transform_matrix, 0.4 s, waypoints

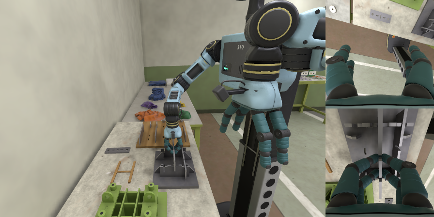R 390 -31 103, -3 0 -100, -97 24 3, 0, tips 19 -7 130, 19 8 130, -19 8 130, -19 -7 130. L 343 382 392, 0 0 -100, 0 -100 0, 112, tips 19 66 131, 19 -66 131, -19 -66 131, -19 66 131. Base. Camera 587 637 583, -20 -92 -35, -97 23 -3
right matrix: -0.242 -0.970 -0.030 0.390 -0.970 0.242 0.001 -0.031 0.006 0.029 -1.000 0.103; gripper: 0.000; thumb: 0.019 -0.007 0.130; index: 0.019 0.008 0.130; middle: -0.019 0.008 0.130; ring: -0.019 -0.007 0.130
left matrix: 1.000 0.000 -0.001 0.343 0.000 -1.000 -0.001 0.382 -0.001 0.001 -1.000 0.392; gripper: 0.112; thumb: 0.019 0.066 0.131; index: 0.019 -0.066 0.131; middle: -0.019 -0.066 0.131; ring: -0.019 0.066 0.131
base: 0.000 0.000 0.000

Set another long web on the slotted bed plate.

right matrix: -0.242 -0.970 -0.029 0.390 -0.970 0.242 0.002 -0.031 0.005 0.029 -1.000 0.092; thumb: 0.019 0.017 0.115; index: 0.019 -0.027 0.102; middle: -0.019 -0.027 0.103; ring: -0.019 0.028 0.103
left matrix: 1.000 -0.001 0.000 0.343 -0.001 -1.000 0.000 0.382 0.000 0.000 -1.000 0.392
